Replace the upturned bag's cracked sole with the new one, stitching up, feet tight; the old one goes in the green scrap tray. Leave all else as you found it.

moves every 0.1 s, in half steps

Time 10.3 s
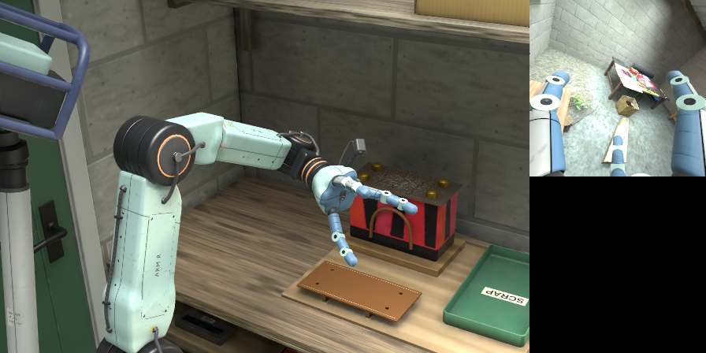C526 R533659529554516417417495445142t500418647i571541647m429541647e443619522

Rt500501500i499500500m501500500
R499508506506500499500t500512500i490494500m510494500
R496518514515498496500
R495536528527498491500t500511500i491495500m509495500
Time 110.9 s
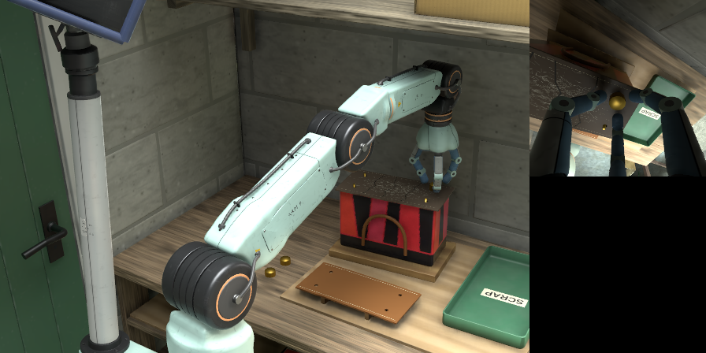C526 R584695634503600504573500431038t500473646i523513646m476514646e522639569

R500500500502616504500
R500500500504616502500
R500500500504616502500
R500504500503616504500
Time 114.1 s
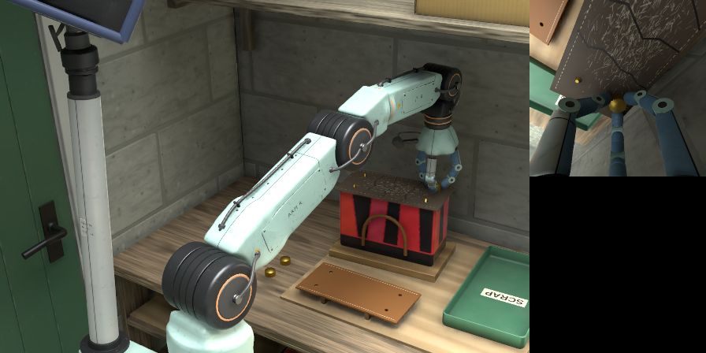C526 R584696634503600503533496594021t500481645i517509646m484509646e522639569

R502498500497380496500
R500500500497382496500
R500500502497382496500
R500498500497382496500
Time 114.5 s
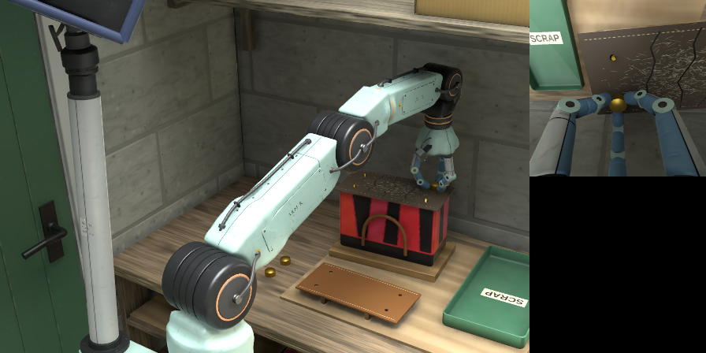C526 R584696634503600503457498590021t500481645i517509646m484510646e522639569

R500498500497382496500
R500500500498380496500
R500500500498380496500
R500498500497382496500t500509496i487492493m512493493
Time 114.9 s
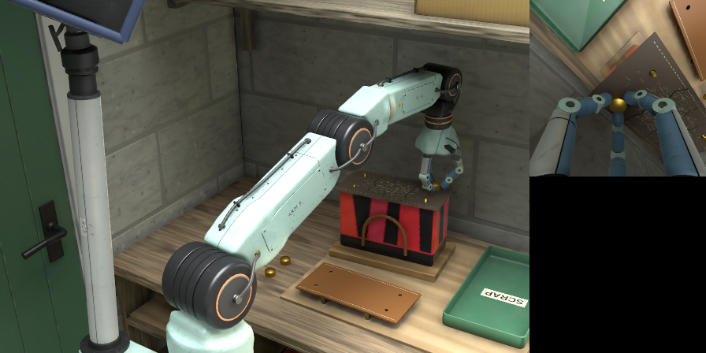C526 R584696634503600503401503513021t500482645i517509646m484510646e522639569

R500498500497382496500
R500500500497388496500
R500498500498430498500
R500498500500474500500
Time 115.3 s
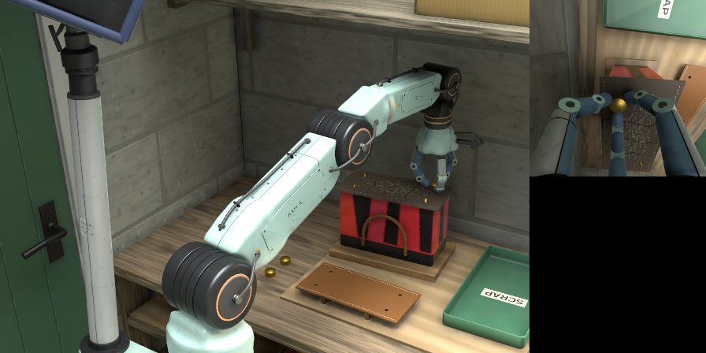C526 R584696634503600503416504445021t500482645i517509646m484509645e522639569

hold
hold
hold
hold
R500496500500502500500t500505498i494496497m506496497
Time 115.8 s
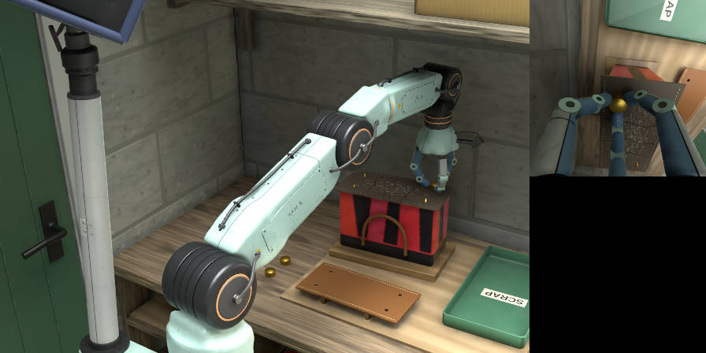C526 R584696634503600503419504442021t500482645i517509646m484509646e522639569

R500494500500508500500t500499500i499500500m501500500
R500492500500526500500t500498500i502501500m498501500
R500490500500548502500t500496500i503502500m497502500
R500494500502578502500t500495500i503502499m496502499
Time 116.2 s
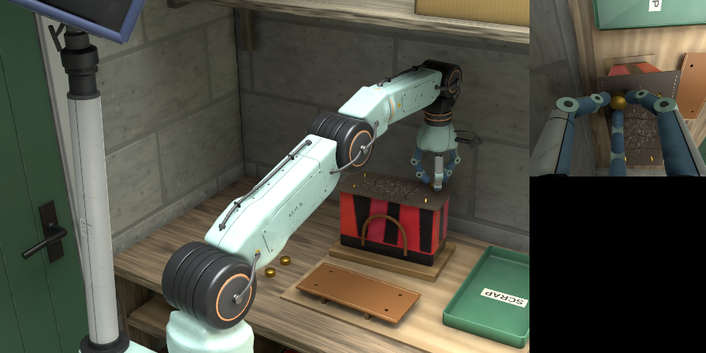C526 R584694634503600503409504458026t500479645i519510646m482510646e522640570

R500500500503604504500t500496500i504502500m496502500
R498500498503616504500t500497500i503502500
R500500498502616504500t500498501i503502501m497501501
R500500500502616504500t500498501m498501501
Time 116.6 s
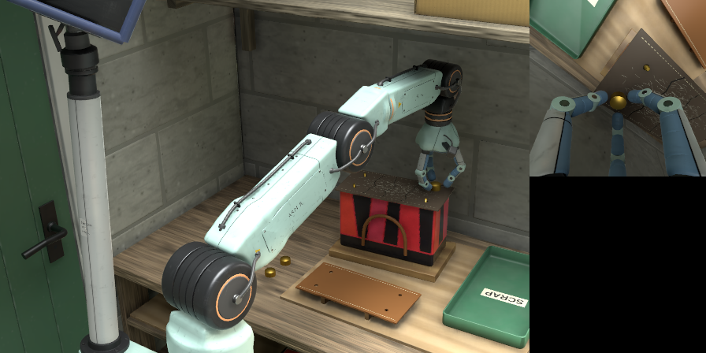C526 R584694634503600503412501547035t500475646i523513646m478512646e522640569

R500502502503618504500t500498501
R500500500503618504500
R500500498502618504500
R500500500502618504500
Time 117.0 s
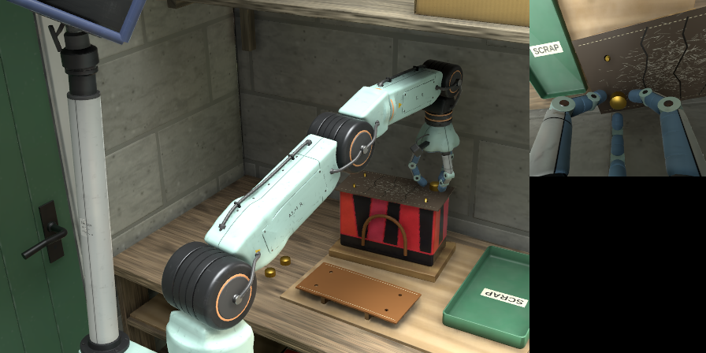C526 R584694634503600503480498598037t500473646i523513647m477513646e522640569

R500500502503618504500
R500500500503616504500
R500500498503618504500
R500500500502618504500
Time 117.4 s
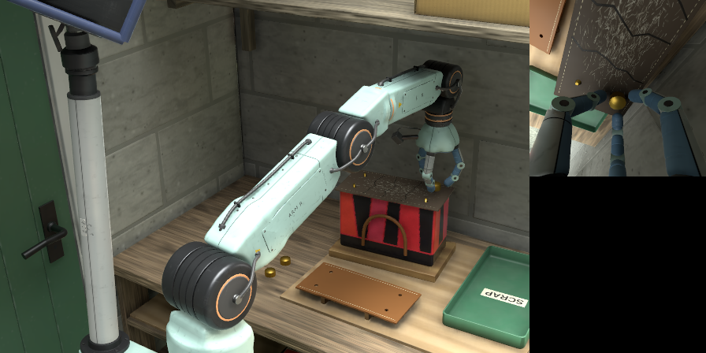C526 R584694634503600504562496578037t500473646i523513647m477513646e522639569

R500500500502618504500
R500500500504618502500
R500500500504618502500
R498498500503616504500
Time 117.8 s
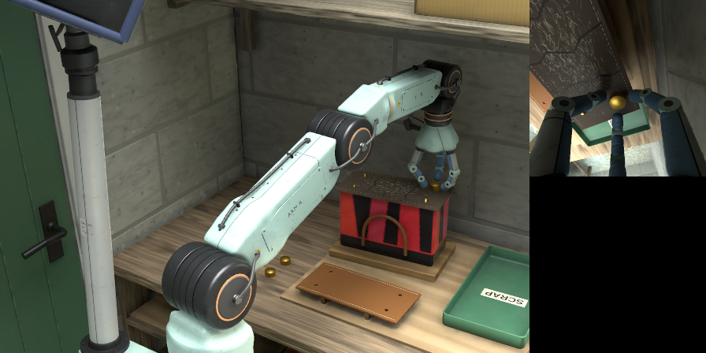C526 R584695634503600503600497501037t500473646i523513647m477513646e522638569

R500502500503616504500
R502500500503616504500
R500500500502618504500
R500500500502616504500
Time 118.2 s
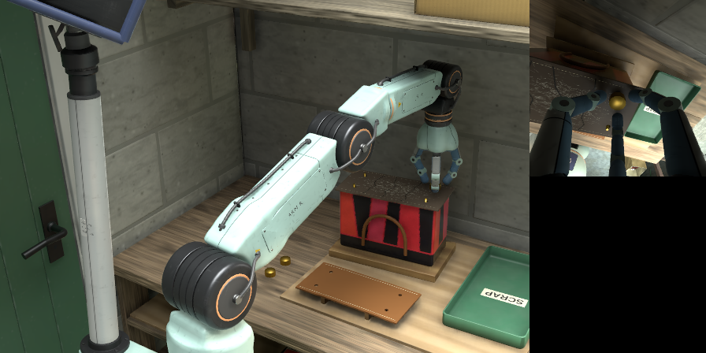C526 R584695634503600503573500432037t500473646i523513647m477513646e522639569

R500500500503618504500
R500500500504618502500
R500500500502618502500
R500506500502616504500
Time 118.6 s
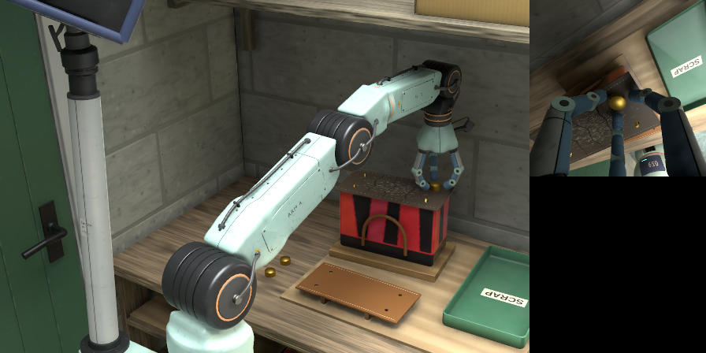C526 R584695634503600503484503401037t500473646i523513647m477513646e522639569

R500512500503608504500
R500508500502568502500
R500502500500524500500
hold
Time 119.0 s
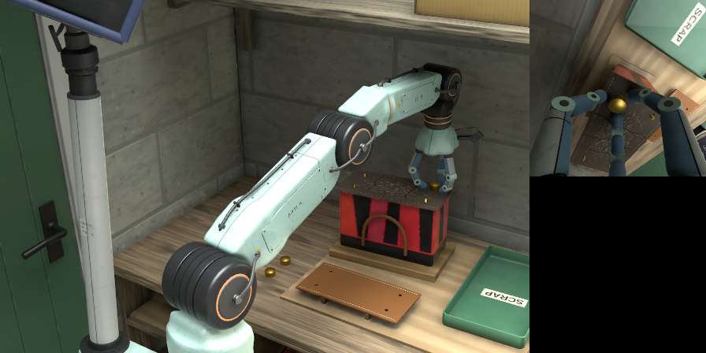C526 R584696634503600503445504417037t500473646i523513647m477513646e522639569

hold
Rt500506500i495497500m505497500
Rt500503500i498499500m502499500
R500500500500496500500t500505498i493496497m507496497
R500500500500492500500t500509496i487493494m512493494
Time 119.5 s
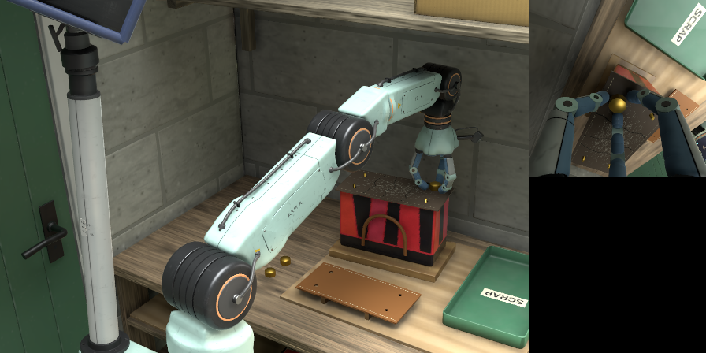C526 R584696634503600503446504416030t500477646i520511646m480511646e522639569

R500500500500482500500t500512496i484491493m515491493
R500500500500464498500t500508498i490494496m510494496
R500498500498430498500m510495496
R500500500496400498500t500507497i491494495m511495495
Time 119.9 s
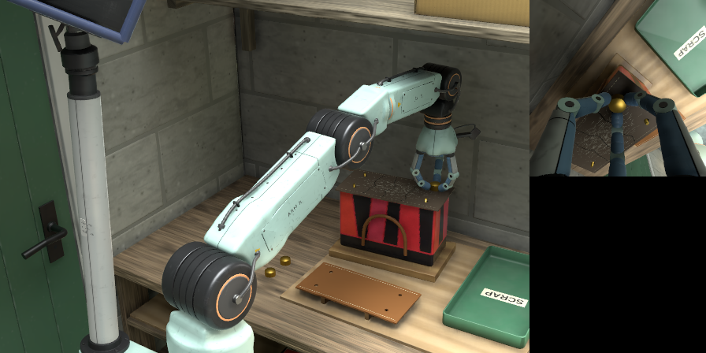C526 R584696634503600503473504404022t500480646i516509645m483509645e522638569

R500500500497384496500t500508496i489493494m512495494
R500500500498380496500
R500500500498380496500
R500500500497382496500
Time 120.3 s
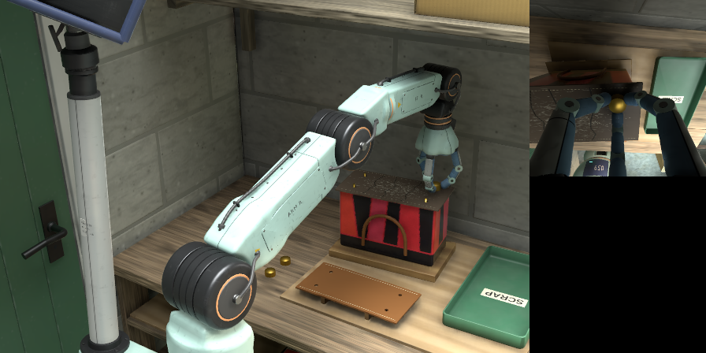C526 R584696634503600503557501418022t500481645i516509645m484509645e522638569

R500500500497382496500
R500500500496380498500
R500500500496382498500
R500500500498382496500
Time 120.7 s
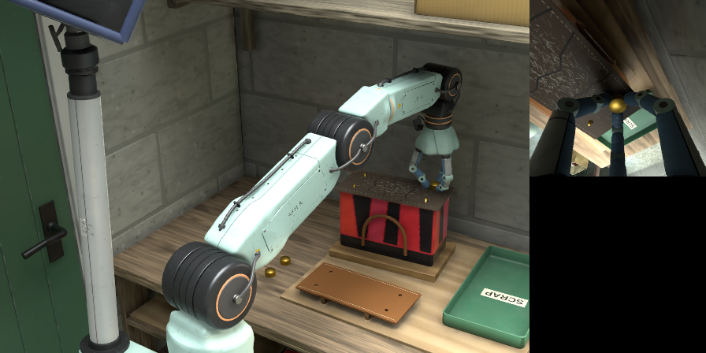C526 R584696634503600503600497492022t500481645i516509645m484509645e522639569

R500500500498382496500
R500500500497380496500
R500500500497382496500
R500500500497382496500
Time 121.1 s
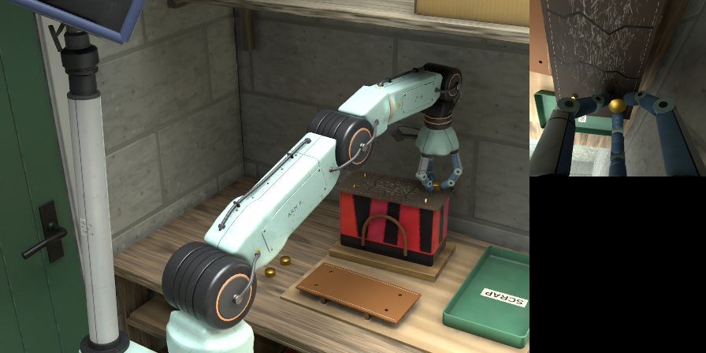C526 R584696634503600503577496564022t500481645i516509645m484509645e522639569

R500500500497382496500
R500498500497380496500
R500498500496382498500
R500500500497382496500
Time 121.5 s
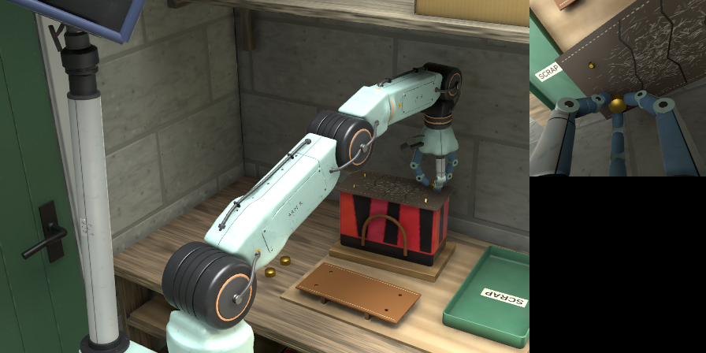C526 R584696634503600503488497599022t500481645i516509645m484509645e522640569

R500500500498382496500
R500498500498382496500
R500500500497382496500
R500500500497380496500
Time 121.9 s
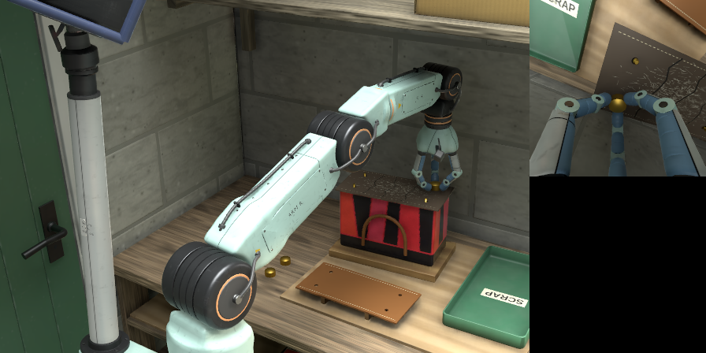C526 R584696634503600503416501554021t500481645i516509645m484509645e522639569

R500500500497382496500
R500500500497382496500
R500498500498382496500
R502498500498390496500i488495494m511494495
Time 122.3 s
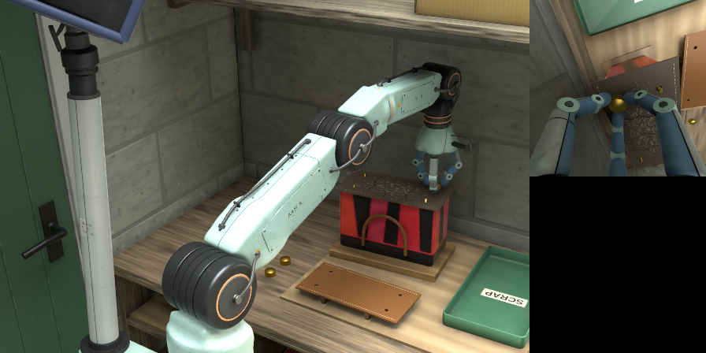C526 R583696634503600503405504469021t500481645i516509645m484509645e522639569

R502496500498430498500
R500496500498476500500
R500498500500496500500
hold
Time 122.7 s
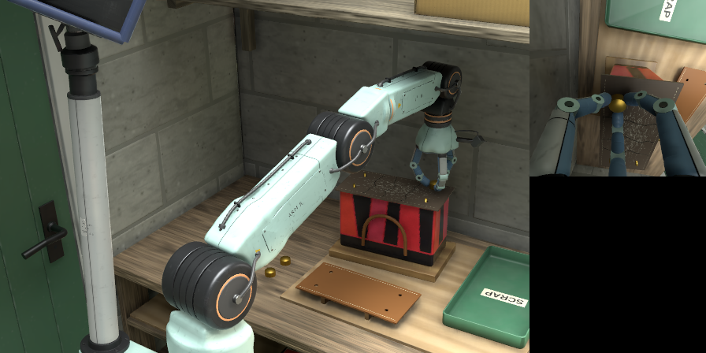C526 R584695634503600503419504441021t500481645i516509645m484509645e522639569

hold
hold
R500484500500504500500
R496466500502510498500
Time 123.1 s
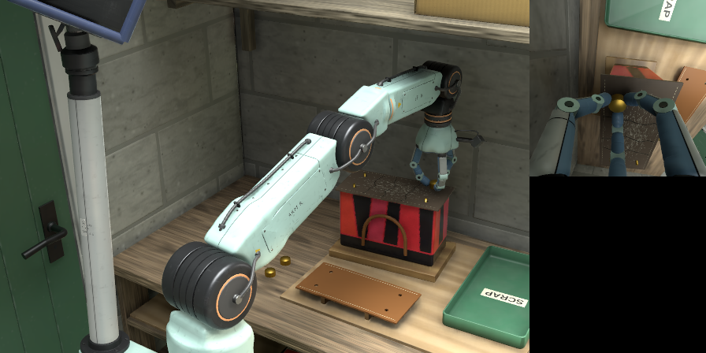C526 R584694634503600503418504442021t500481645i516509645m484509645e522639569

R472458501506524499500
R444460499510538497500
R412474497512548497500
R388488497516554500500
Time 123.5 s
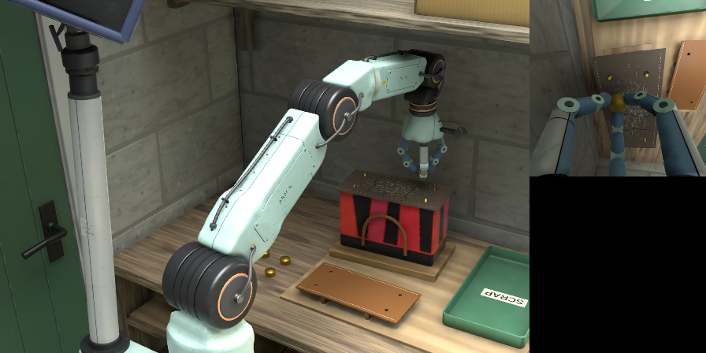C526 R576687634506600508408509461021t500481645i516509645m484509645e511618563

R380498496518556502500
R380502496518556504500m513494494
R378502495519558508500
R378502495519558508500
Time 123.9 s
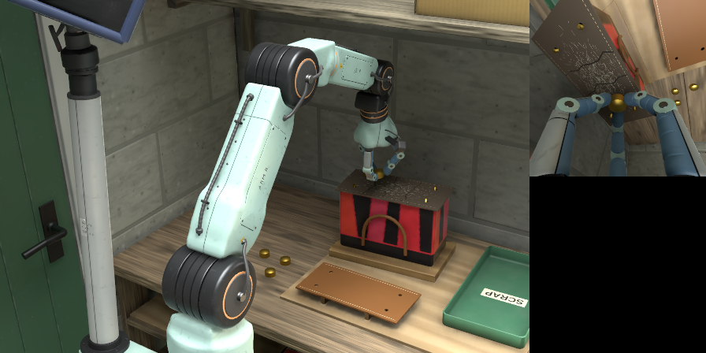C526 R547686634510597520401509508021t500481645i516509645m484509645e494599553

R380506496519558510500
R381512498517558512500
R385526498512560516500
R391544499508560519500
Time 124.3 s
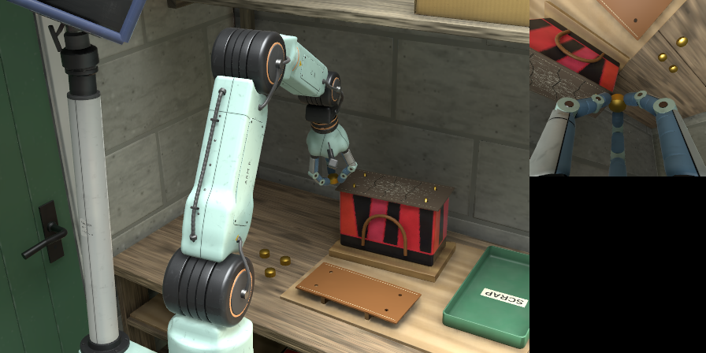C526 R521689633513595528413498550021t500481645i516509645m484509645e481590545

R399562500501560522500
R409574501497560524500
R417582502493558521500
R419586500489558521500
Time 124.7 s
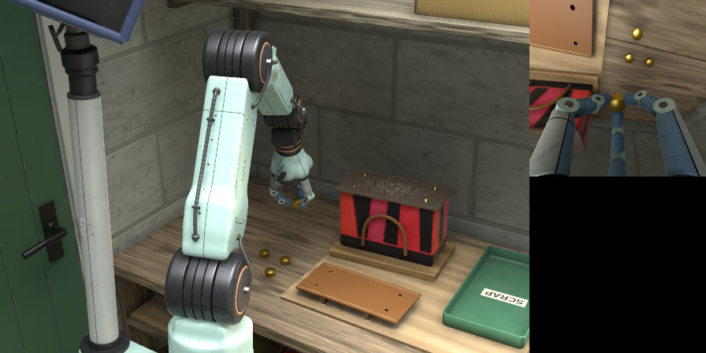C526 R501705633510597522444487582021t500481645i516509645m484509645e477593552

R421588501488558519500
R421588503488558517500
R421586503488558515500
R423586501488556515500
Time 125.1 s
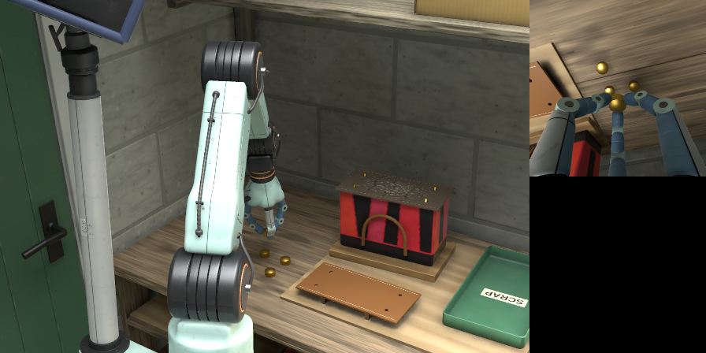C526 R483724633504599509486491599021t500481645i516509645m484509645e474602565

R439576501489544511500
R458566499491532507500
R478550499494518503500
R494538499
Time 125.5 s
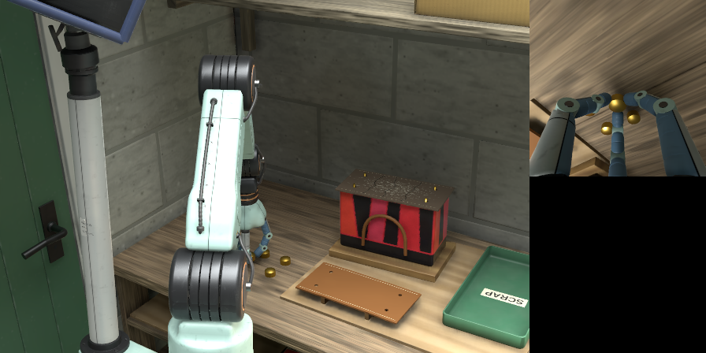C526 R473738633501600502511498599021t500481645i516509645m484509645e471610575

R500532500498500502500
R500526500498500502500
R500514500t500507497m512493493
R500504500
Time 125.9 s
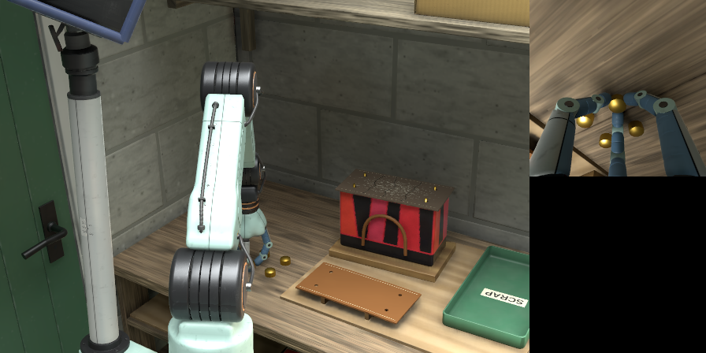C526 R473744633500600500512500599021t500481645i516509645m484509645e471614578

hold
hold
Rt500504498i493497497m507496497
R500498500t500501500i499500500m501500500
Rt500498500i502501500m498501500
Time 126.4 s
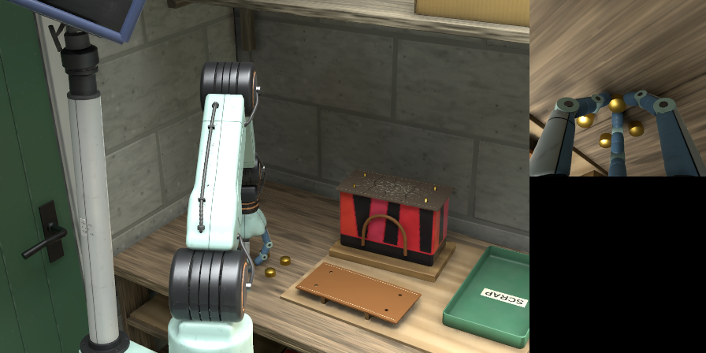C526 R473744633500600500512500599022t500480645i517509645m484509644e471614578

R500494500t500496500i503502500m497502500
R500482500502500500500
R504464500506502499500t500498500
R516440500510504497500t500498501i503502501m497502501
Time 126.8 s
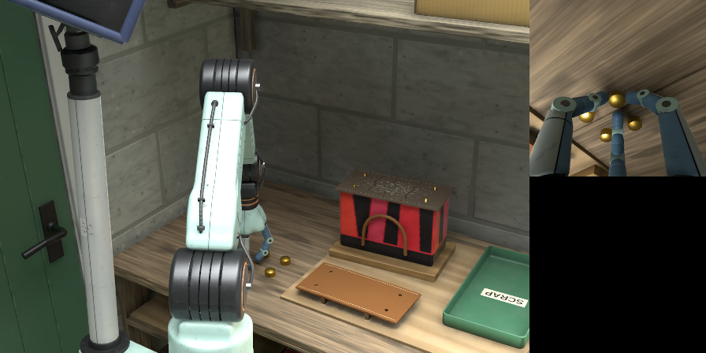C526 R473740633500600502512498599029t500476645i519511645m481511645e471611575

R532422502512506497500t500498501i503502501m497502501
R554414504515510496500t500497501i503502501m496502501
R570412506515512494500i502502501m497502501
R578410507515512494500m498501501
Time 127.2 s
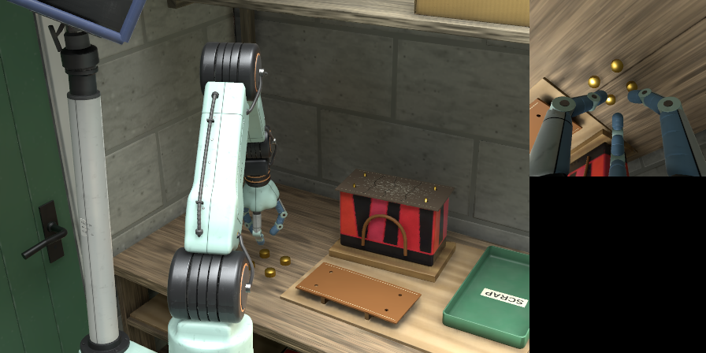C526 R484722635504599513519487597036t500474646i522513646m478513646e474600563

R578412507515512494500
R578410507515512496500
R578410507515512496500i501500500
R578416507513512495500
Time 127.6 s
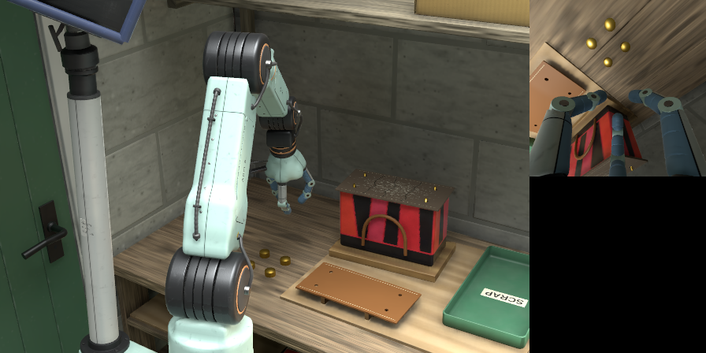C526 R501702636508597524527475593037t500473646i523513646m477514646e478593552

R584420508513512495500
R593432511508514499500
R603448512502514500500
R611468515496512503500
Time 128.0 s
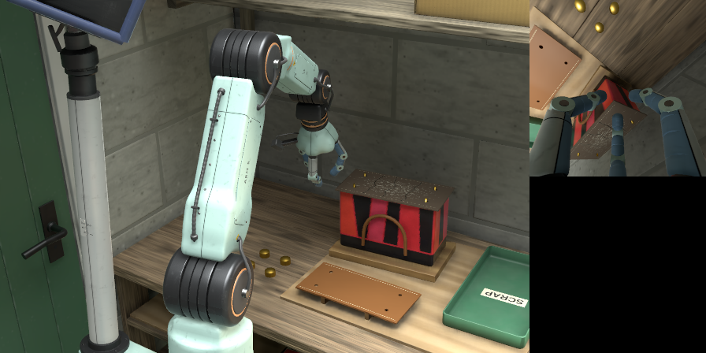C526 R521687638512595528535470589038t500473646i524513646m477514646e482592548

R617484516489512505500
R617498516487512507500
R619504516485512506500
R609504513485510504500
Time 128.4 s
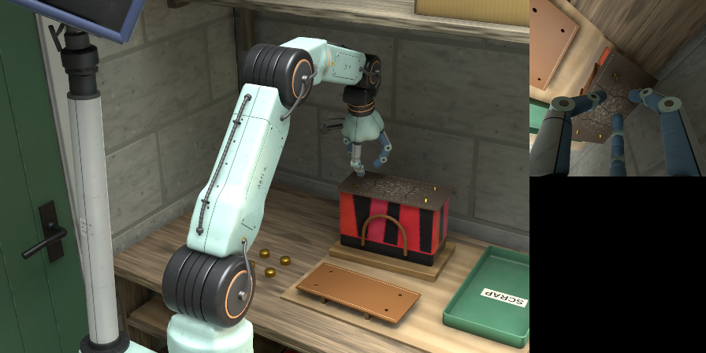C526 R547685642509598518544480587038t500473646i524513646m477514646e496604559

R597502514487510505500
R571502511492508503500
R546502505496506502500
R522500503498502500500
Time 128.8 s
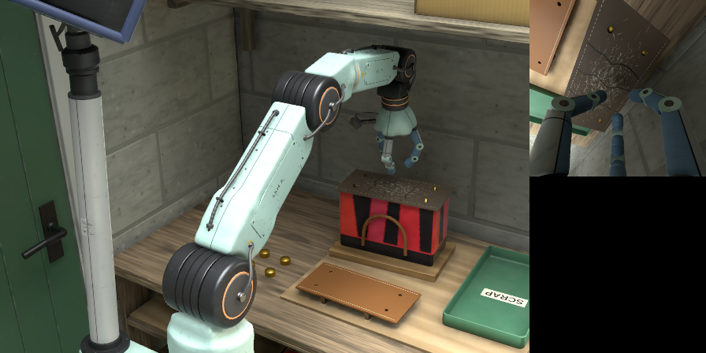C526 R563686643506599510550488586038t500473646i524513646m477514646e507619567

hold
R500500502500500498500
hold
Rt500499500m499500500
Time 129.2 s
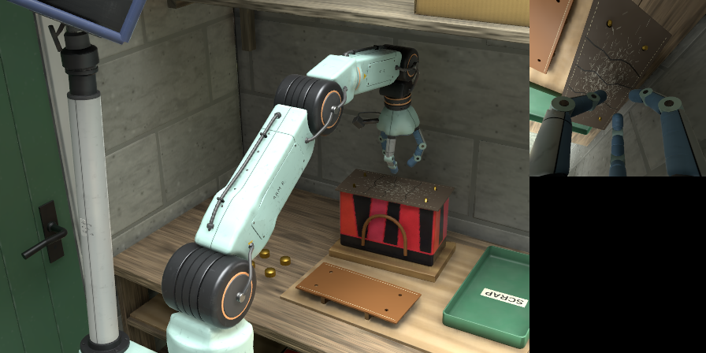C526 R564686643507599510550488586038t500473646i524513646m477514646e508620568

Rt500487503i511507503m489506503
Rt500459503i535521503m465520503
Rt500438493i558534492m442534492
Rt500433480i561535480m439535480
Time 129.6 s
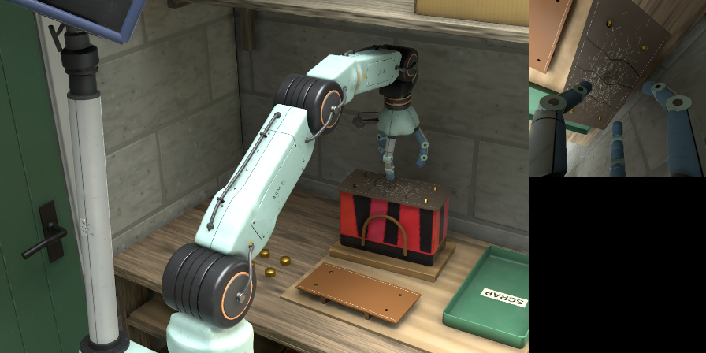C526 R564686643507599510550488586107t500437650i553531651m447530651e508620568

Rt500455479i543525478m457525478
Rt500476485
Rt500492493
Rt500494494
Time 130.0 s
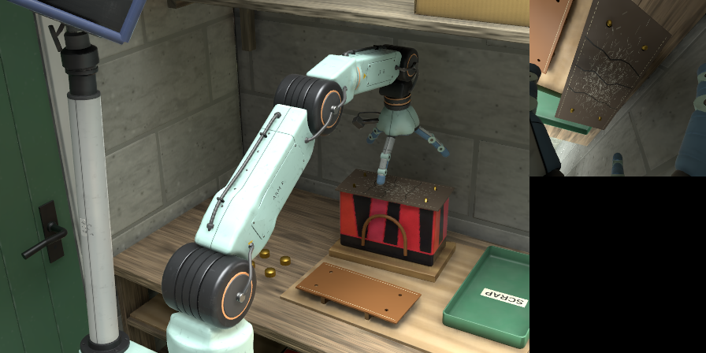C526 R564686643507599510550488586142t500394631i594555630m406554630e508620568

hold
Rt500505503i495497503m505498503
R502512500498500502500t500505504i495497503
R502526500496500503500m504498503
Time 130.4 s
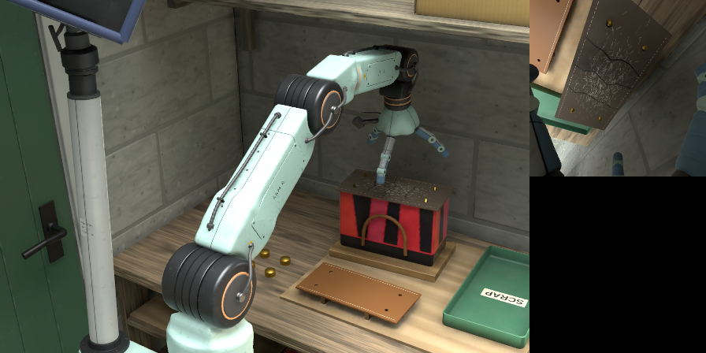C526 R564686643507599510550488586142t500393629i593554631m407554631e508620568

R502542500491500507500t500506505i496497503m504497503
R502550500491500507500t500506505i496497503m504497503
R502550500493500505500
R500538498t500502501m501499501
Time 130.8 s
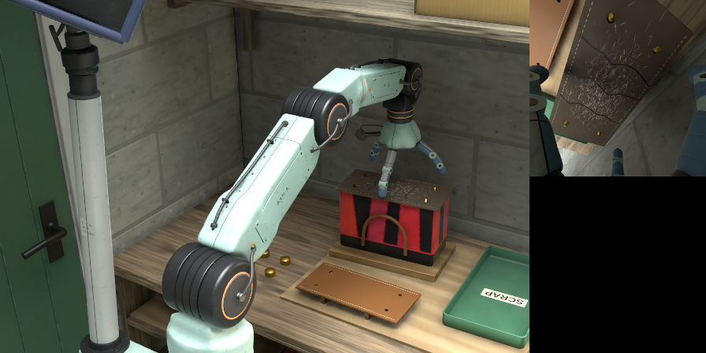C526 R564696643502600503551496586142t500401635i587550635m413550635e511628572

R500530498t500505503i493496504m506497504
R500522500t500499500i499500501m501499501
R500512500t500499500i500501500m501500500
hold
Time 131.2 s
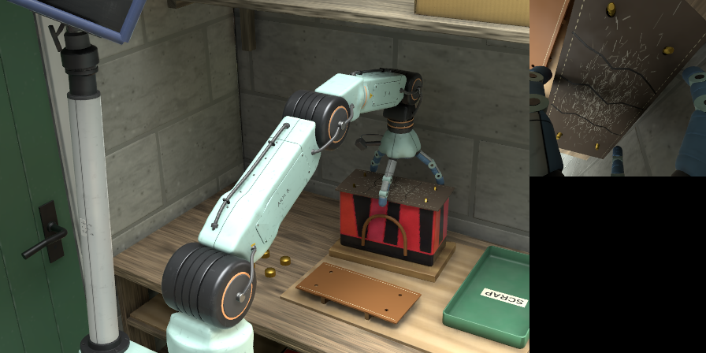C526 R564701643502600503551496586142t500401636i585549637m415549636e511629572

R500500500
Ri501500499
Rt500508505i494496505m505497504
Rt500514509i489493509m510494508
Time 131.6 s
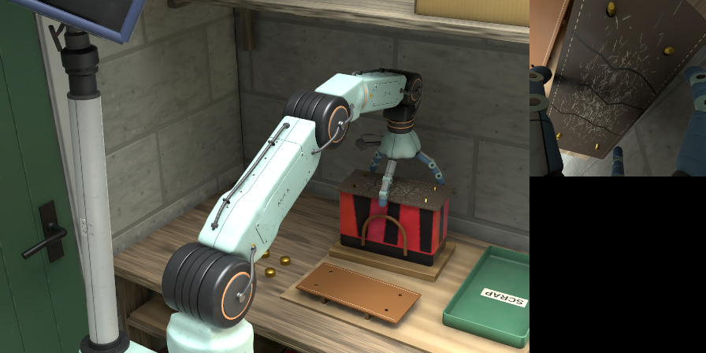C526 R564702643502600503551496586142t500404638i583548638m416549637e511629572

Rm510494508
Rt500503502i499499500m504497503
Rt500500499i498499500m501498500
Rt500501499i498498500m502498500
